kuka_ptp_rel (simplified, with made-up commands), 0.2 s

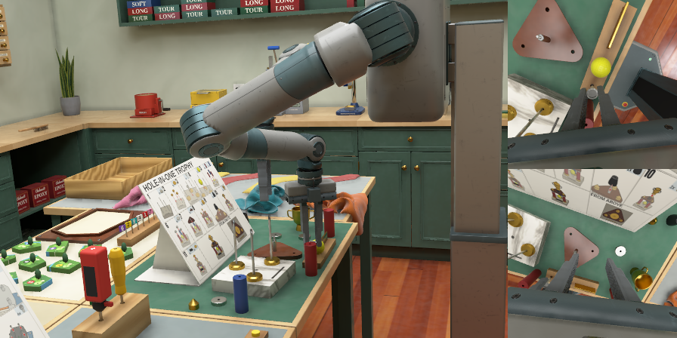R joints 78 33 -107 120 -111 76 -99, 463 -120 168, 0 0 -100, 18 -98 0, 56. L joints 66 8 -119 121 52 -78 64, 301 -12 68, 0 0 -100, -86 -51 0, 22. Torso joints 876. Base. Camera -126 1547 642, 34 -91 -22, -94 -34 -6

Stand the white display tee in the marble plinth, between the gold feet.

L: PTP_REL {A1 4.54, A2 0.78, A3 3.95, A4 5.57, A5 5.42, A6 -2.83, A7 3.63}
L: GRIP(0.7)
